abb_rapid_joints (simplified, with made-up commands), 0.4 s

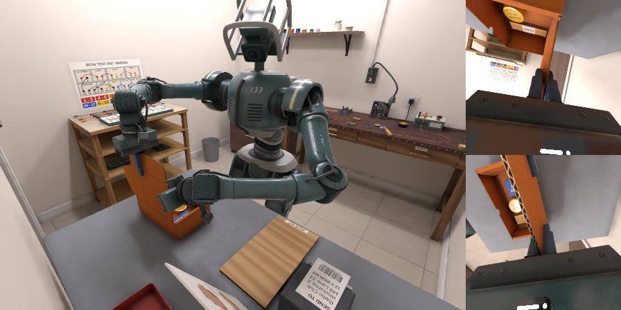R joints 96 13 -89 69 -85 94 -37, 538 -40 203, 0 1 -100, 100 6 0, 2. L joints 59 38 -60 84 -66 59 -60, 528 58 152, 5 -86 -51, 100 6 0, 7. Torso joints 426. Base. Camera 789 576 551, -65 -62 -44, -69 73 0
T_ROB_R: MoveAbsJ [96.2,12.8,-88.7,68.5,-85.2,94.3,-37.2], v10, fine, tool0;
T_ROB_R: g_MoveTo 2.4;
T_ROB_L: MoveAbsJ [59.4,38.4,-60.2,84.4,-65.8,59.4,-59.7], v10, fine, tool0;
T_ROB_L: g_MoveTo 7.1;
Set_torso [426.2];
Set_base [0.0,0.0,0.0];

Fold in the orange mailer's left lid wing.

T_ROB_R: MoveAbsJ [96.1,12.4,-88.9,68.3,-85.2,94.1,-36.6], v10, fine, tool0;
T_ROB_R: g_MoveTo 28.6;
T_ROB_L: MoveAbsJ [58.7,37.8,-60.6,84.3,-66.5,58.0,-59.7], v20, fine, tool0;
T_ROB_L: g_MoveTo 0.3;
Set_base [0.2,0.0,0.0];
